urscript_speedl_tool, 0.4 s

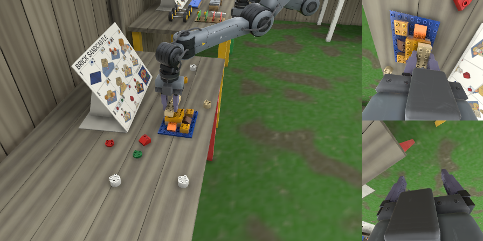R 303 520 1431, 0 100 0, 53 0 85, 94. L -40 587 830, 0 100 0, -98 0 20, 31. Base. Camera 660, 0 62 79, 100 0 0

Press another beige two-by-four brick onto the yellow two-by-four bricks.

speedl(in_tool([0.000, 0.000, 0.000, 0.00, 0.00, 0.00]), a=5) # right
rq_move(0) # right
speedl(in_tool([-0.001, -0.003, 0.028, 0.00, 0.00, 0.00]), a=5) # left
rq_move(252) # left
set_base([0.000, 0.000, 0.000])
